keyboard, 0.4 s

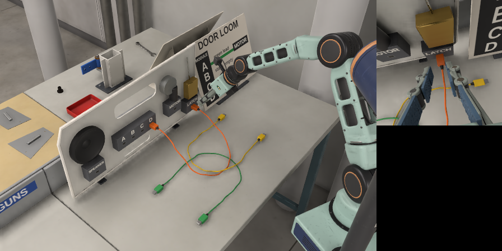R 66 960 1266, -47 80 36, 61 0 79, 28. Base. Camera 1113, 0 65 76, 100 0 0

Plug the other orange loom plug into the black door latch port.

> a26 r21 s89 q23 z18
